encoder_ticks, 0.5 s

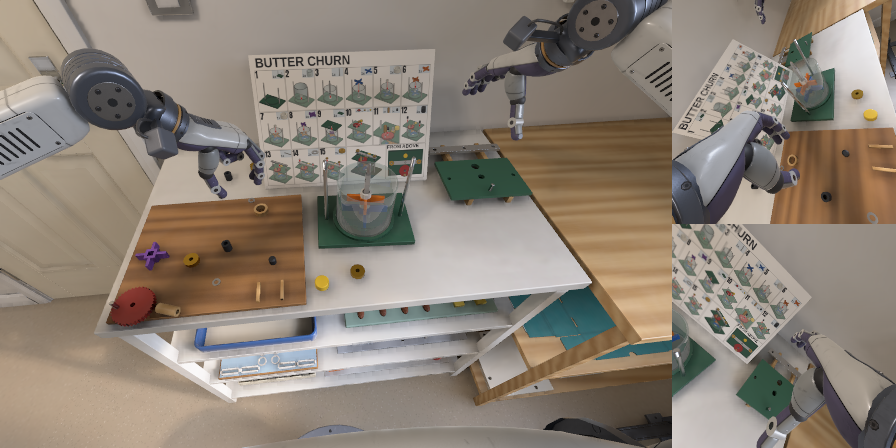R joints 82 63 -62 97 73 -77 24, 603 -348 232, 0 0 -100, 99 12 0, 96, tips 15 -33 110, 21 126 111, 4 126 112, -12 126 109, -30 122 88. L joints 88 51 -80 109 91 -61 0, 529 122 173, 0 0 -100, -54 84 0, 48, tips 15 -15 124, 24 -79 125, 6 -79 125, -10 -40 66, -22 -39 60. Torso joints 645. Base. Head -6 51. Camera 126 -8 531, 63 -7 -77, -11 -99 0
2985,2767,1340,3152,2884,1167,2327,96,15,-33,110,21,126,111,4,126,112,-12,126,109,-30,122,88,3050,2626,1137,3284,3088,1352,2053,48,15,-15,124,24,-79,125,6,-79,125,-10,-40,66,-22,-39,60,645,0,0,2048,1978,2623

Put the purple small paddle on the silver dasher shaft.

2985,2767,1340,3152,2884,1167,2326,96,15,-33,110,21,126,111,4,127,112,-12,126,109,-29,122,88,2961,2846,1112,3318,3104,1438,1927,49,15,-15,124,24,-79,125,6,-79,125,-10,-40,66,-21,-39,59,645,0,0,2048,1978,2623
